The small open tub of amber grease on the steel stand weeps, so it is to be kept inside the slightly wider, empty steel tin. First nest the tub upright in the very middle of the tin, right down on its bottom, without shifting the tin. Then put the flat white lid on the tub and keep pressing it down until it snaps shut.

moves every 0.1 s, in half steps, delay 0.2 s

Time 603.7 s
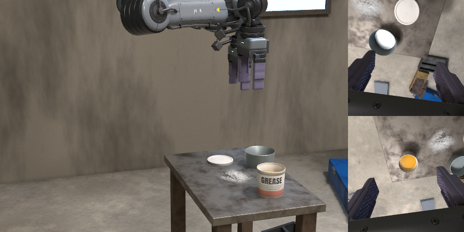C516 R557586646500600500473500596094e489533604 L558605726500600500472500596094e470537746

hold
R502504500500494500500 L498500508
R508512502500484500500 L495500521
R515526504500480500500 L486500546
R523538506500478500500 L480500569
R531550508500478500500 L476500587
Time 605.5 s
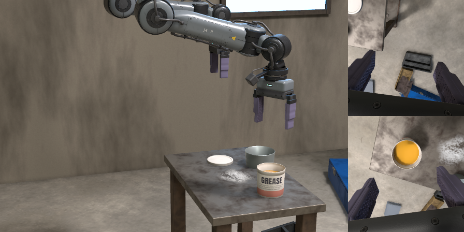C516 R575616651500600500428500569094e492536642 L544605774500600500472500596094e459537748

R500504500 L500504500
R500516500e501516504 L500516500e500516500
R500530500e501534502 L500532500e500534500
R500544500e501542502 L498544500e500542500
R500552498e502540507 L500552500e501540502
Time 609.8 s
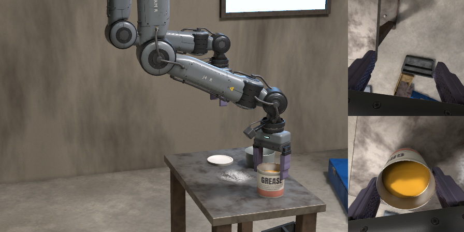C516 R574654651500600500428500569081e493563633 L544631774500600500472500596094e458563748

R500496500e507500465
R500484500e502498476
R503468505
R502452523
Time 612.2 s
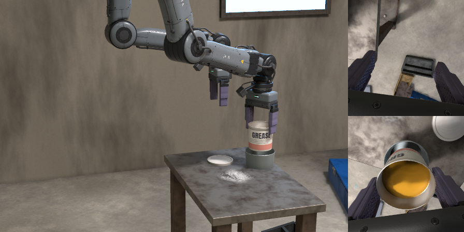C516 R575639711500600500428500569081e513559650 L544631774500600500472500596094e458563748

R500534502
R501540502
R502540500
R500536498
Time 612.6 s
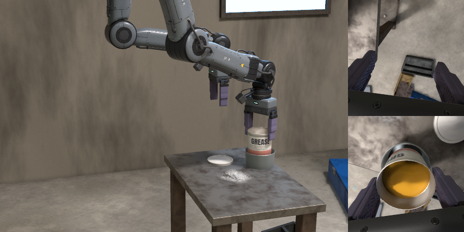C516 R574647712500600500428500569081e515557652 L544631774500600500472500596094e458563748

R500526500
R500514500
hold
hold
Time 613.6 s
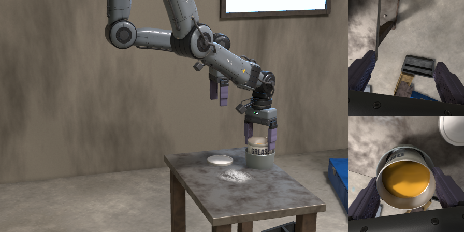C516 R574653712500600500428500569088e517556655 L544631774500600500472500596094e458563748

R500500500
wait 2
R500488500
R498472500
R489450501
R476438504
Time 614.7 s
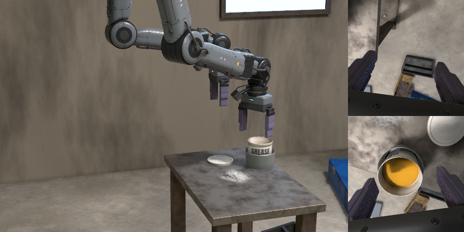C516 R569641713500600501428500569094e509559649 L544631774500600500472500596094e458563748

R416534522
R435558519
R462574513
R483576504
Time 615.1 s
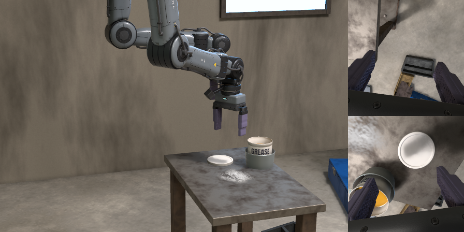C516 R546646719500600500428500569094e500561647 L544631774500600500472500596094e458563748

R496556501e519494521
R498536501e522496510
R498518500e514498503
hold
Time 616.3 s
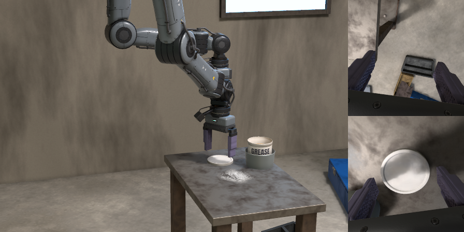C516 R542661720500600500428500569094e507560650 L544631774500600500472500596094e458563748

R500512500
R500526498
R498532501
R500528502e518490525
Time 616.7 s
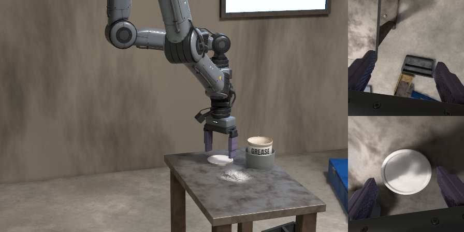C516 R542663720500600500428500569094e512559650 L544631774500600500472500596094e458563748

R500518500
hold
hold
R500500500500500500481
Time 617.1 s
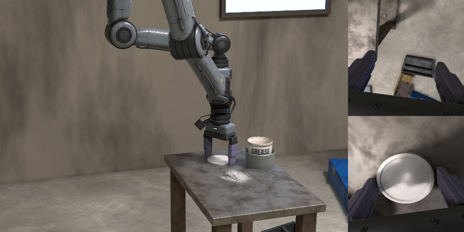C516 R542668720500600500428500569094e514557654 L544631774500600500472500596094e458563748

hold
hold
hold
hold
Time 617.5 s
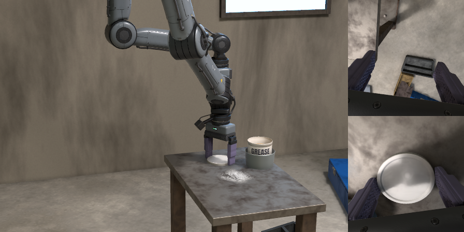C516 R542668720500600500428500569089e514557655 L544631774500600500472500596094e458563748

hold
R500488500
R500472500
R498450500
R500430500
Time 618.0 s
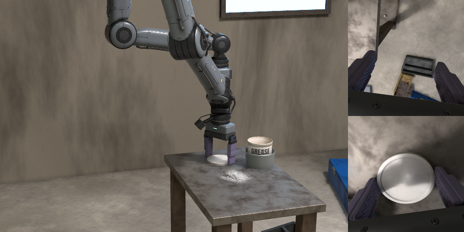C516 R542666720500600500428500569089e513558652 L544631774500600500472500596094e458563748

R505414497
R514410495
R542430488
R573458482
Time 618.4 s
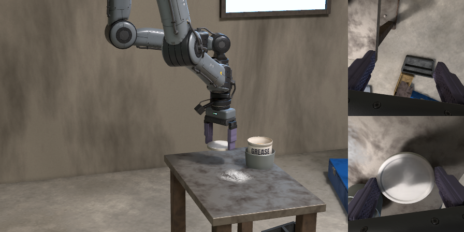C516 R542652720500600501428500569089e510560644 L544631774500600500472500596094e458563748

R592480478
R597494477
R588504477
R575508480
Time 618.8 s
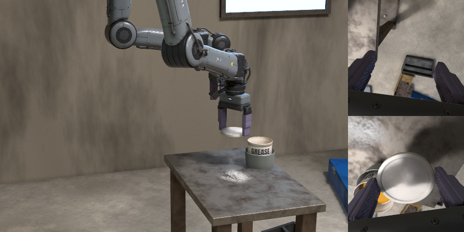C516 R559642715500600500428500569089e514559644 L544631774500600500472500596094e458563748

R553512487
R531514493
R513510497
hold
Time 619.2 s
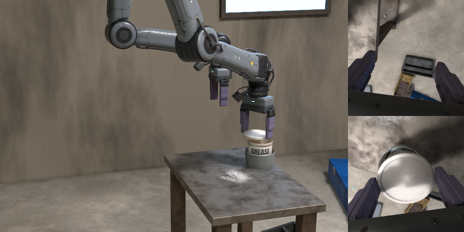C516 R573644712500600500428500569089e522557646 L544631774500600500472500596094e458563748

hold
hold
R500506500
R500512500
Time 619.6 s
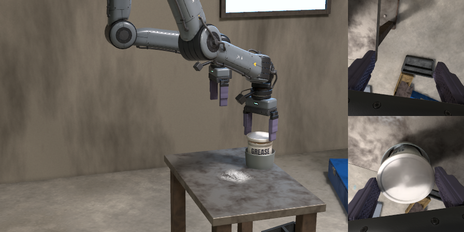C516 R574645712500600500428500569089e523557646 L544631774500600500472500596094e458563748

R500514500
R500514498
R500512500
R498510500
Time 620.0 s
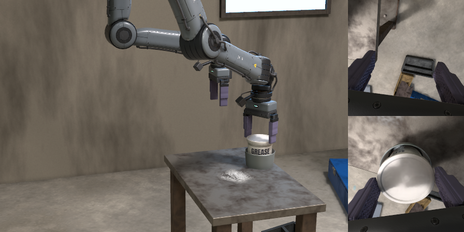C516 R574647712500600500428500569089e523556647 L544631774500600500472500596094e458563748

R499512498
R497514497
R497514497
hold
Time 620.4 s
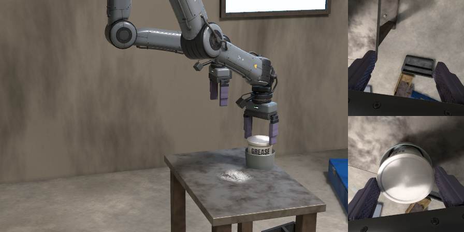C516 R574648712500600500428500569089e524556648 L544631774500600500472500596094e458563748

hold
R497508497
R497506497500502500510
R497504497
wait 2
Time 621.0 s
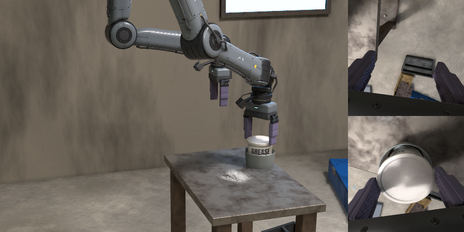C516 R574648712500600501428500570089e524556647 L544631774500600500472500596094e458563748

R499500498
R500488500
R500474500
R500452500
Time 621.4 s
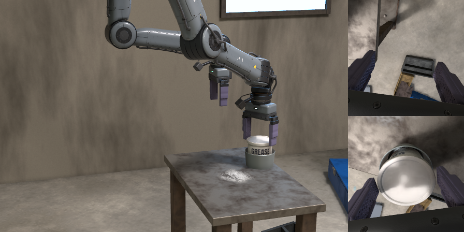C516 R574648711500600500428500570094e523556647 L544631774500600500472500596094e458563748

R500434500
R500426500
R500428500
R500446502
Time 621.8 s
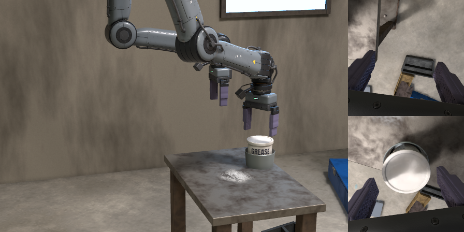C516 R574636711500600501429500570094e518558645 L544631774500600500472500596094e458563748

R500466500
R500484500
hold
hold
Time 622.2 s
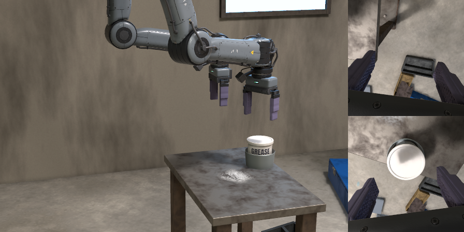C516 R574626711500600501429500570094e515559645 L544631774500600500472500596094e458563748

hold
hold
hold
hold
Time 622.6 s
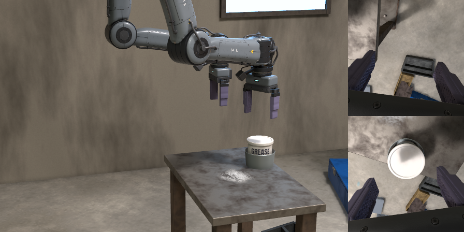C516 R574626711500600500429500570094e515559646 L544631774500600500472500596094e458563748

hold
hold
hold
hold
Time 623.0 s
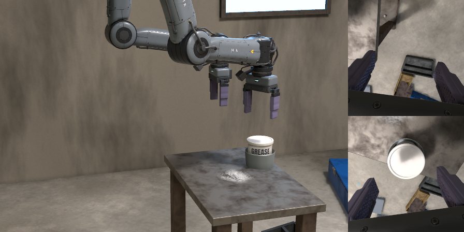C516 R574626711500600500429500570094e515559646 L544631774500600500472500596094e458563748

done
